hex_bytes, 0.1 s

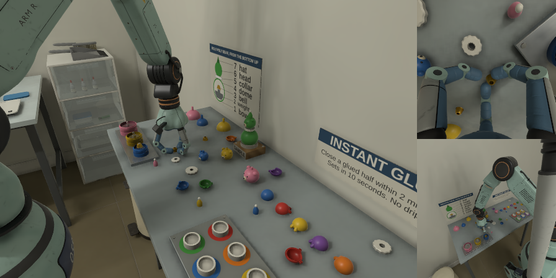R -116 439 737, 5 100 -6, -67 7 74, 19, tips 0 -17 131, 16 7 132, -16 8 132. Base. Camera 1239, -2 47 88, 100 4 0

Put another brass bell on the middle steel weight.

800800800800800800F99800800800800800800800800800800800800
